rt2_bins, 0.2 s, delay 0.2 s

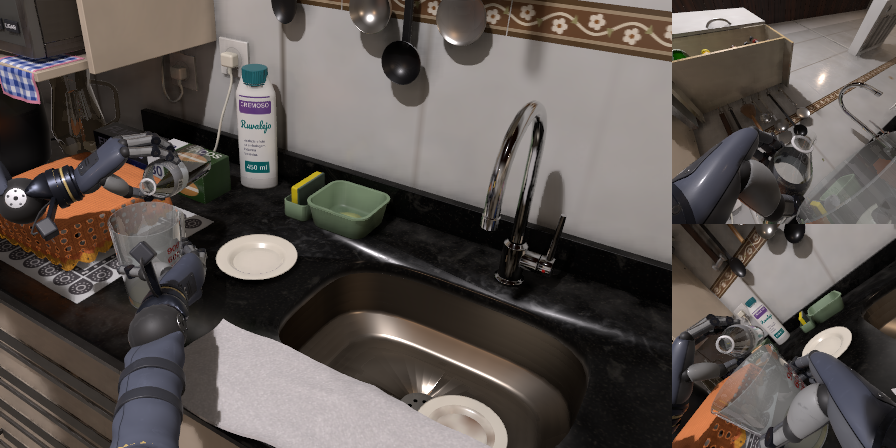R 345 358 84, -52 83 -21, 85 53 0, 94, tips 15 -7 124, 21 103 125, 4 100 126, -12 96 121, -28 97 106. L 369 454 187, 88 24 -41, -42 0 -91, 55, tips 18 -8 124, 22 -79 125, 3 -78 126, -12 -74 121, -27 -73 109. Camera 445 -491 635, 20 84 -51, 98 -21 3

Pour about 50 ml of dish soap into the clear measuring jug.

0 128 128 128 128 128 128 47 128 128 128 128 128 128 128 128 128 128 128 128 128 128 128 128 128 128 128 128 128 147 128 128 128 128 128 128 128 128 128 128 128 128 128 128 128
